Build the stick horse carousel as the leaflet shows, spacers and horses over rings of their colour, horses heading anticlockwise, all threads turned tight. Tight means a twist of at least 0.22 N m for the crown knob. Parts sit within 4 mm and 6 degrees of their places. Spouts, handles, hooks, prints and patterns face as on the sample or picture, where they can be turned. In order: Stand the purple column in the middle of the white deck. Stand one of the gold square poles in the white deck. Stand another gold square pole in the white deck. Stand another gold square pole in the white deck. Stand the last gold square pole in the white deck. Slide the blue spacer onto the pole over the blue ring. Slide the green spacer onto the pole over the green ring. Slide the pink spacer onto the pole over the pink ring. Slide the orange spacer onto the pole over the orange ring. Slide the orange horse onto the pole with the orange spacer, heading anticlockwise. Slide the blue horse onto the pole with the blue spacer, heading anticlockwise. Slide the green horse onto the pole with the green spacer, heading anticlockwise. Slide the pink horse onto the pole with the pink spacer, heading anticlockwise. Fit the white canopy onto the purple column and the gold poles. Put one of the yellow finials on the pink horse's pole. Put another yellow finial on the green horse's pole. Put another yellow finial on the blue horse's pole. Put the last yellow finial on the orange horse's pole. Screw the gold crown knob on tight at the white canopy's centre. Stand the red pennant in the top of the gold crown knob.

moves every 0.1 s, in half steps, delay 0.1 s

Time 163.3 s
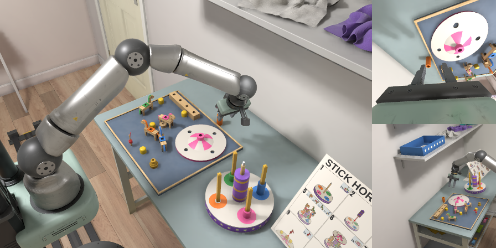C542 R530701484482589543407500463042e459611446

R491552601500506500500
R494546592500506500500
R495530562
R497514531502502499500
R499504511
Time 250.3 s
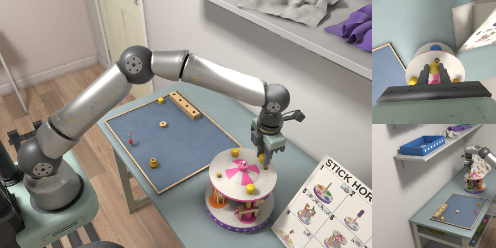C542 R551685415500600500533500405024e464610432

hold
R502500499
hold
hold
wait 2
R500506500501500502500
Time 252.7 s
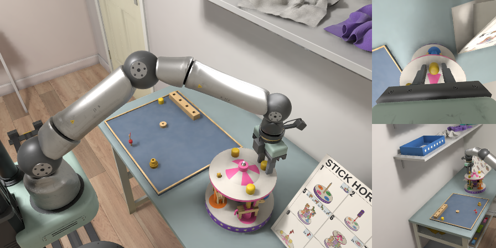C542 R553692413500600500532500405038e466613432

R500486500
R500472500
R498458504500502500500
R493454511500504500503
R477468535500510500500e474478528
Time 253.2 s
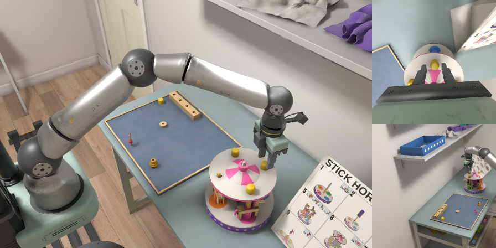C542 R553685414500600500531500405038e465611431

R458488562500516500500e459474548
R441498589500524500500e444466558
R432500599500528500500e435466563
R428502608500530500500e432470562
R427506609500530503500e434476558
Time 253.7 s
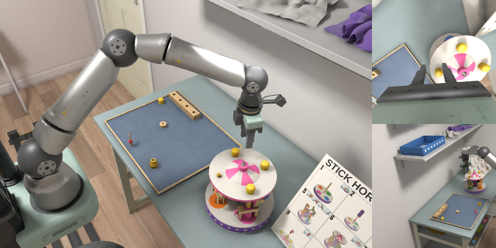C542 R539682435501600500512500401041e453603443

R427514606500530503500e436484554
R429526605500530500500e437492553
R430534606500530500500e442498552
R432538605500528500500e446504551
R432542602501528502500e449512551
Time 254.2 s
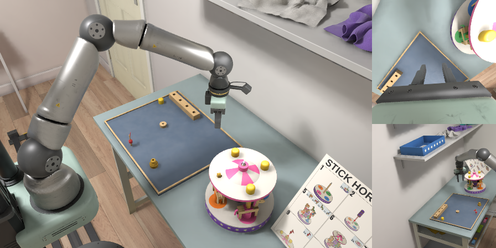C542 R519688464501600500483500401041e435599459

R432542602501528502500
R432542602500528500500
R432542602500528500500
R432542602500530500500
R432542602501530502500e449534548
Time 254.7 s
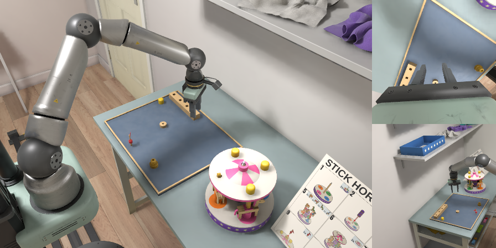C542 R500700492500600500457500410041e421603472

R430542603501528502500e451538547
R432542602500528500500e452540543
R432542602500528500500e455544540
R430542601500528500500e456546537
R432540602503528500500e459548535
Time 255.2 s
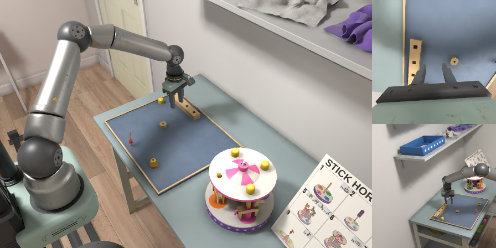C542 R483710517500600500436500423041e407614484

R433538601503528500500e463552534
R438534594500526500500
R445528581500524500500
R463516552500516500500
R482508525501508502500
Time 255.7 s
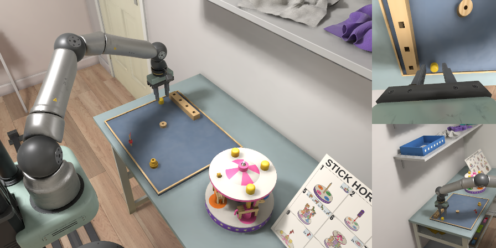C542 R464721545500600500418500443041e398628493

R495502510
R498500504
hold
hold
hold
R500508500
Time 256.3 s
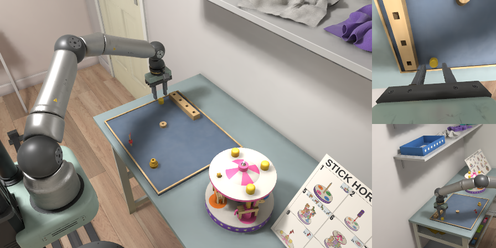C542 R463721547499600500417500445041e397630494

R503516500500500497500
R503528500
R500536500
R500532500
R500520500
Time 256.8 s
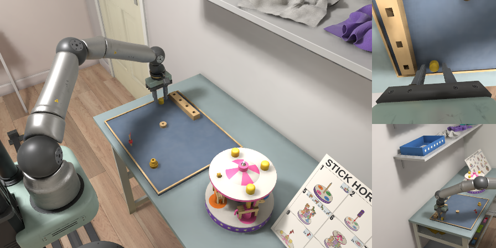C542 R463728547501600500417501445041e398632495

hold
hold
R500500500500500500460
hold
hold
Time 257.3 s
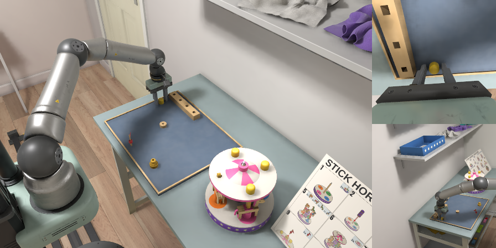C542 R463729547501600500417501445026e398634495

hold
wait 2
R500496500
R502488496
R506470482500496500500
R514452464500492500500e493462485
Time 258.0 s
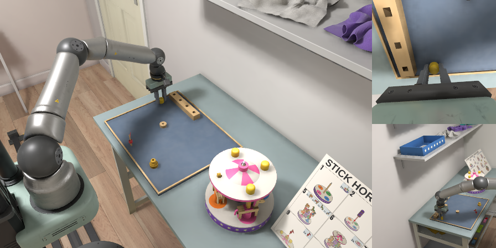C542 R463728547501600500417501445024e398633495

R527438436500486500500e496444477
R535436411498482501500
R539434397498480501500
R542436394499478498500
R542436391499476498500e514432454
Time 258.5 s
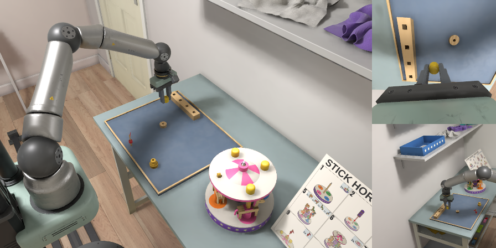C542 R470713528500600501425501434024e398616487

R540438393498476501500e517438452
R542438394498478501500e521440448
R543436393499478498500e522442445
R542438391499478498500e520446444
R542442391498478501500e525452442
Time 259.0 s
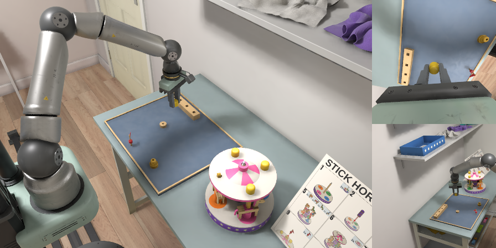C542 R482695498501600501442501419024e403598473

R544454387498476501500e530460446
R545468383500474500500e533466449
R547484382500474500500
R547498379499474498500
R547504379499474498500
